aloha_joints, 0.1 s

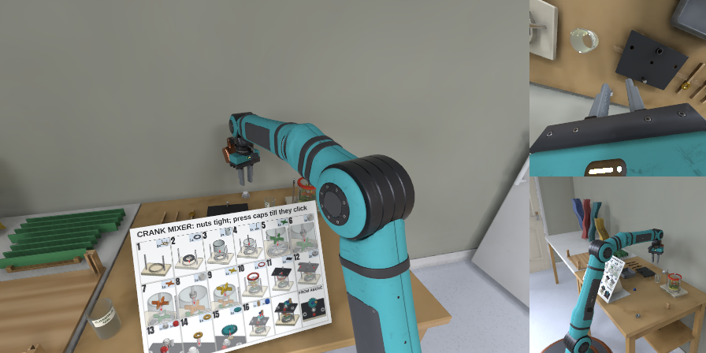R joints -29 19 78 0 83 -17, 752 385 939, 0 0 -100, -72 70 0, 28. Base. Camera -66 252 1393, 88 6 -47, 7 -100 -1
[-0.509, 0.335, 1.354, -0.005, 1.451, -0.290, 0.26, 0.000, 0.000, 0.000]

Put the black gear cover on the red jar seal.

[-0.576, 0.376, 1.351, -0.003, 1.412, 0.212, 0.26, 0.000, 0.000, 0.000]
